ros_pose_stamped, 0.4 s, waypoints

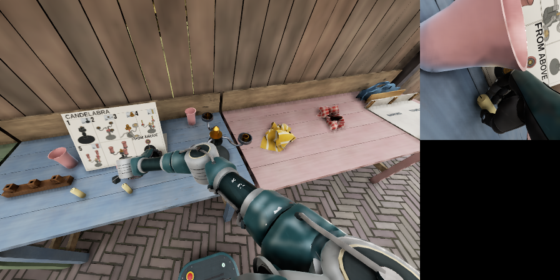R 606 152 21, 11 -49 -86, 98 21 0, 18, tips 15 33 123, 21 66 125, 4 66 125, -13 63 122, -27 65 110. Base. Camera 131 -19 660, 66 -17 -74, -25 -97 0
pose: {position: {x: 0.6058, y: 0.1518, z: 0.0214}, orientation: {x: 0.607, y: 0.751, z: -0.162, w: 0.204}}
gripper: {position: 0.0176}
thumb: {thumb_x: 0.0154, thumb_y: 0.0332, thumb_z: 0.1232}
index: {index_x: 0.0208, index_y: 0.0659, index_z: 0.1251}
middle: {middle_x: 0.0041, middle_y: 0.0657, middle_z: 0.1248}
ring: {ring_x: -0.0127, ring_y: 0.0630, ring_z: 0.1215}
little: {little_x: -0.0275, little_y: 0.0652, little_z: 0.1095}
base: {forward: 0.0000, left: 0.0000, turn_left: 0.000}

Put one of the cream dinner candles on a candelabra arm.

pose: {position: {x: 0.6028, y: 0.1434, z: 0.0815}, orientation: {x: 0.607, y: 0.751, z: -0.163, w: 0.203}}
gripper: {position: 0.0026}
thumb: {thumb_x: 0.0159, thumb_y: 0.0400, thumb_z: 0.1218}
index: {index_x: 0.0206, index_y: 0.0601, index_z: 0.1235}
middle: {middle_x: 0.0040, middle_y: 0.0634, middle_z: 0.1244}
ring: {ring_x: -0.0127, ring_y: 0.0611, ring_z: 0.1216}
little: {little_x: -0.0275, little_y: 0.0624, little_z: 0.1095}
base: {forward: 0.0001, left: 0.0001, turn_left: 0.000}
